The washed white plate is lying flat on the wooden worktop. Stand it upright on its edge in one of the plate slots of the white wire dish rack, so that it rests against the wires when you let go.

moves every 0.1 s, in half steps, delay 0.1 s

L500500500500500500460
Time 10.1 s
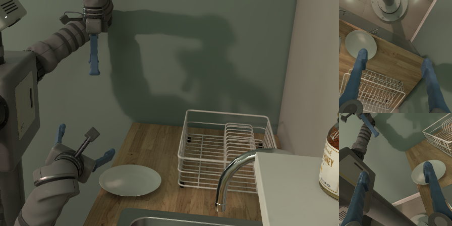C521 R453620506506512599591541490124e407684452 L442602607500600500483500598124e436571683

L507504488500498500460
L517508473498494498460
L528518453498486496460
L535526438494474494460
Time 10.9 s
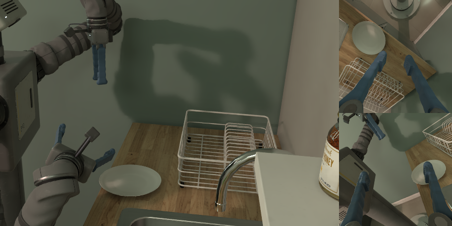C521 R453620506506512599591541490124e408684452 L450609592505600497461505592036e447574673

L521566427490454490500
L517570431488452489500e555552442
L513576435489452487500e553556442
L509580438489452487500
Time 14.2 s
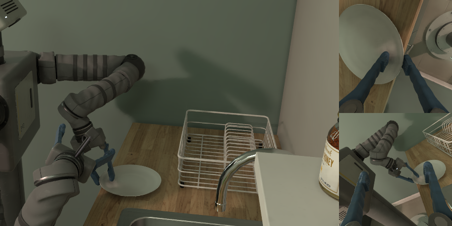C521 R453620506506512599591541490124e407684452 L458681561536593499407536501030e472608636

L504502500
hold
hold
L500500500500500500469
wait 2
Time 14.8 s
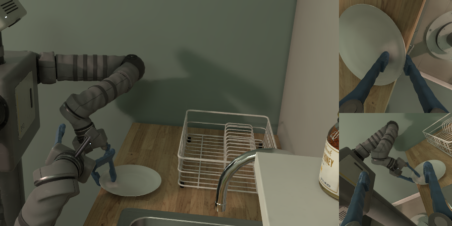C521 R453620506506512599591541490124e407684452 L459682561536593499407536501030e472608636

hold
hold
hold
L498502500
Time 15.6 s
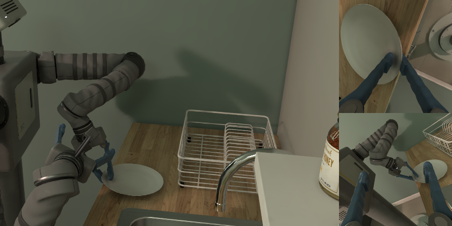C521 R453620506506512599591541490124e407684452 L460678561539592499408539501008e472603635

L510428500501500512500
L514408501499500514500
L520388501499498518500
L528376501499496522500
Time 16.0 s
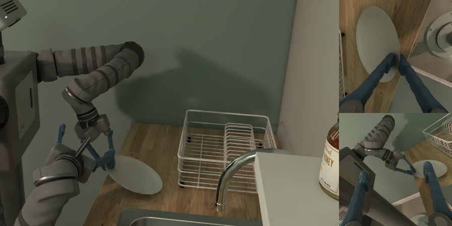C521 R453620506506512599591541490124e407684452 L462664561533594500406533500004e470594639

L534372502499488524500
L538372504499480524500
L540374504497470522500
L542378504495464522500e484450507
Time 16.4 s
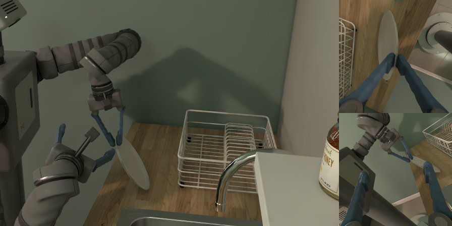C521 R453620506506512599591541490124e407684452 L468643562519598502402519490003e467583643

L548380506491462520500
L552386506489460520500
L556390509485460517500
L560396509483460517500
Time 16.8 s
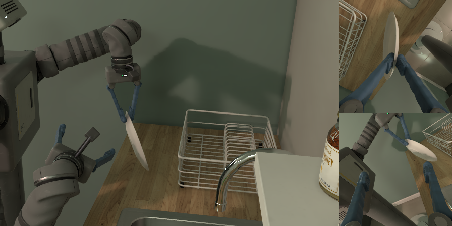C521 R453620506506512599591541490124e407684452 L475626563507600500405507470003e464578644

L564402511481462515500
L567412513479462515500
L569420513477462513500
L571430515477460511500
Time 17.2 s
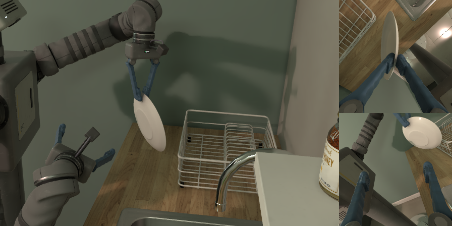C521 R453620506506512599591541490124e407684452 L488608565497599488416491447003e462572646

L575438517478460509500
L577446518476460507500
L579456520476460505500
L581464520476460503500
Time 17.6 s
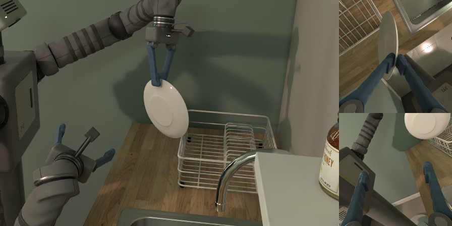C521 R453620506506512599591541490124e407684452 L500599568497596473431478431003e461572648

L583474522476460503500e507530512
L585484522476460501500
L589494524476460499500
L593504526480458497500
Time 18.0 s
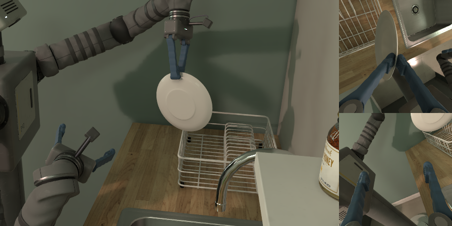C521 R453620506506512599591541490124e407684452 L515596571503592460449467421002e463578650

L599514529484456493500
L605526531488458489500
L611540531495462488500
L613548531497470488500
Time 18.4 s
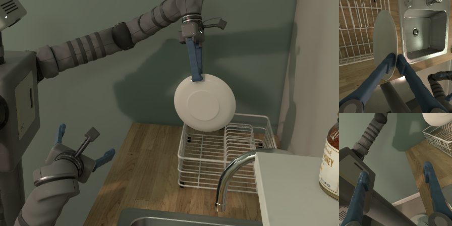C521 R453620506506512599591541490124e407684452 L530599575516588455465462414002e464582651

L601552527498480492500
L585548524500490494500
L561540517500496496500
L544528512
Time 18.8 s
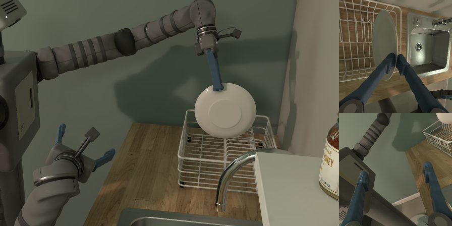C521 R453620506506512599591541490124e407684452 L546607580524587456474462411002e466587648

L524516505
hold
hold
L500498500500500498500
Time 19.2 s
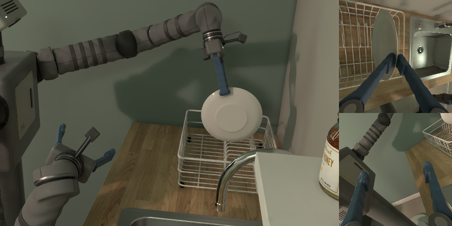C521 R453620506506512599591541490124e407684452 L551610581525587456474463411002e467588645

hold
hold
L500500500
L506510500
L512522501
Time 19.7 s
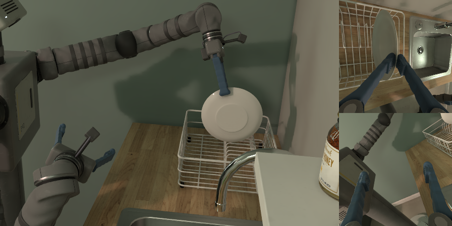C521 R453620506506512599591541490124e407684452 L551610581525586456474463411002e467588645

L518536503500498498500
L520546503
L524556507
L528564509
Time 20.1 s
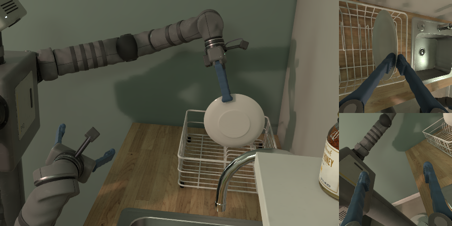C521 R453620506506512599591541490124e407684452 L554618581526586457474463411002e468593645

L528566509
L526566507
L522554505
L518546505
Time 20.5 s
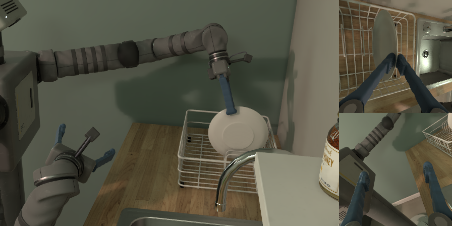C521 R453620506506512599591541490124e407684452 L559629583526586457474463411002e469598644

L514534503
L510526502
L506514500
hold
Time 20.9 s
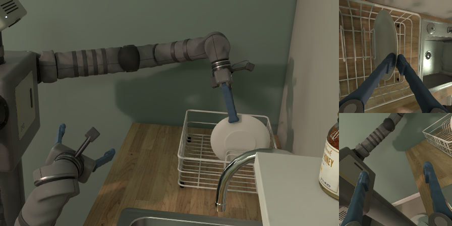C521 R453620506506512599591541490124e407684452 L561635583526586457474463411002e470601643

L500500500
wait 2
L500504500500500500540
L500506500500500500540
L500506500502500500540
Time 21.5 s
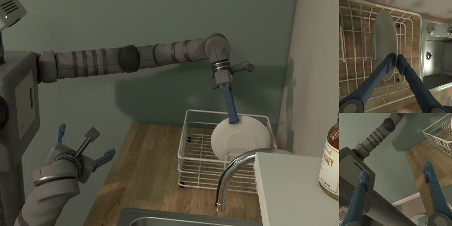C521 R453620506506512599591541490124e407684452 L561635583526586457474463411002e470601643

L500504502502500500540
L494490508500500500515
L487474515
L475454525
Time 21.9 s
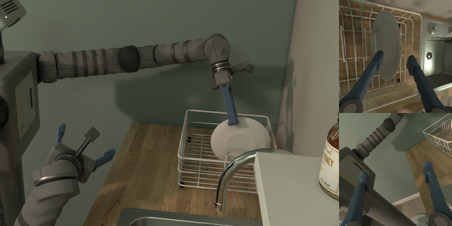C521 R453620506506512599591541490124e407684452 L560635583526587457474463411055e469601644

L461438530e484480543
L442430535
L428428539
L418434538
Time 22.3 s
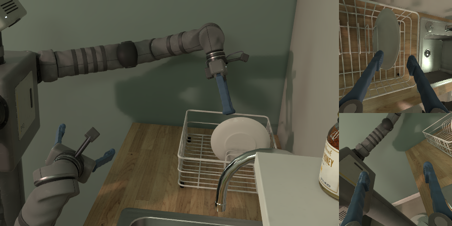C521 R453620506506512599591541490124e407684452 L555626588526586457474463411055e467598651

L414442534
L421454526
L435468521
L459480512
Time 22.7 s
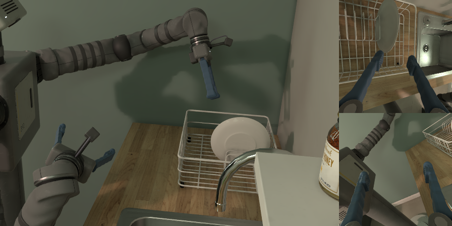C521 R453620506506512599591541490124e407684452 L540615594527586457474463411055e459595666

hold
L494498502
L498500500
hold
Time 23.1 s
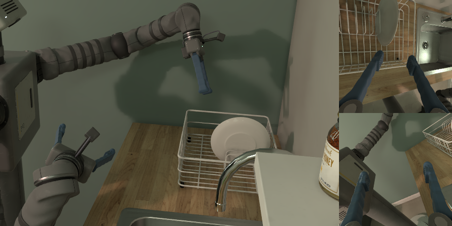C521 R453620506506512599591541490124e407684452 L536613595526586457474463411055e458595667

hold
hold
hold
hold
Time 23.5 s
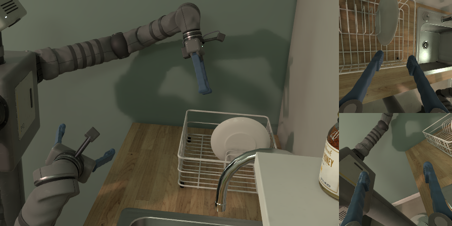C521 R453620506506512599591541490124e407684452 L536613595526586457474463411055e458595667

hold
hold
hold
hold
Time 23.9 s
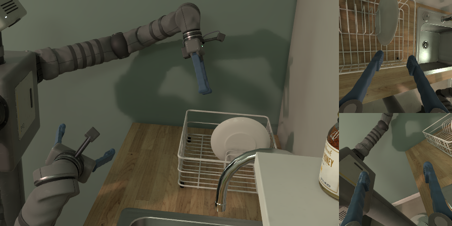C521 R453620506506512599591541490124e407684452 L536613595526586457474463411055e458595667

done
